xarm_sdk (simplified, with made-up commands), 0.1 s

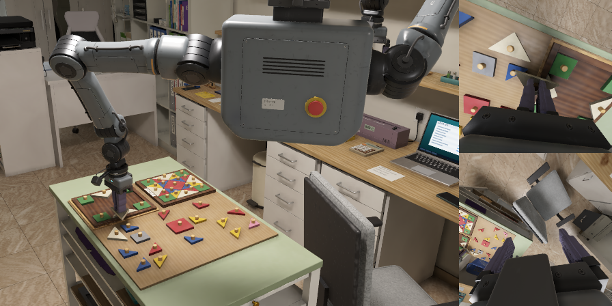R 496 -219 531, 0 0 -100, 0 -100 0, 94. L 194 548 69, 0 0 -100, 58 81 0, 11. Base. Camera -1138 -34 866, 91 15 -39, 17 -99 2
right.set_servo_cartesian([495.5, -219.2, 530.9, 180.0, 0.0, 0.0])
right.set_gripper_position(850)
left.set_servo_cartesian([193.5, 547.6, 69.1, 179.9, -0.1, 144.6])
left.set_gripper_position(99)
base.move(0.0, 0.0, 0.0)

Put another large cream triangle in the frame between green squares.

left.set_servo_cartesian([210.9, 592.2, 69.1, 179.7, -0.2, 144.6])
left.set_gripper_position(3)
base.move(-0.1, 0.0, 0.0)
